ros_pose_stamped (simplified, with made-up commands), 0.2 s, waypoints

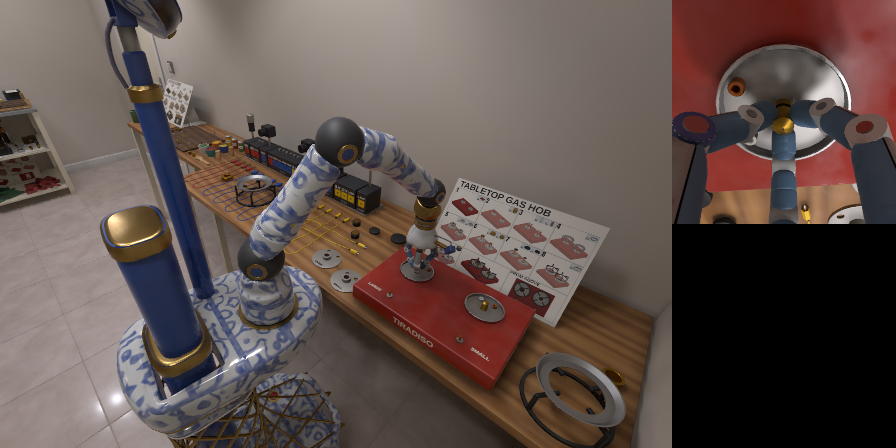R 486 -149 85, 1 -1 -100, -88 47 -1, 11, tips 0 -14 146, 12 7 147, -11 6 147. Base. Camera -168 -584 731, 51 66 -56, 79 -61 1
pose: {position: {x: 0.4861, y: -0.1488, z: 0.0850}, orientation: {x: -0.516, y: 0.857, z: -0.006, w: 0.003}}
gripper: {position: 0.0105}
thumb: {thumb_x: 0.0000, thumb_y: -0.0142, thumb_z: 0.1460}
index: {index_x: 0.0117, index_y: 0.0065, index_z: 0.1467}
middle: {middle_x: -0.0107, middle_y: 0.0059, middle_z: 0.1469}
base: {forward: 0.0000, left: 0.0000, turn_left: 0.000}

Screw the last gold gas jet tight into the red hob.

pose: {position: {x: 0.4862, y: -0.1489, z: 0.0852}, orientation: {x: -0.495, y: 0.869, z: -0.006, w: 0.002}}
gripper: {position: 0.0000}
thumb: {thumb_x: 0.0000, thumb_y: -0.0005, thumb_z: 0.1406}
index: {index_x: -0.0039, index_y: -0.0023, index_z: 0.1379}
middle: {middle_x: 0.0034, middle_y: -0.0016, middle_z: 0.1377}
base: {forward: 0.0000, left: 0.0001, turn_left: 0.000}
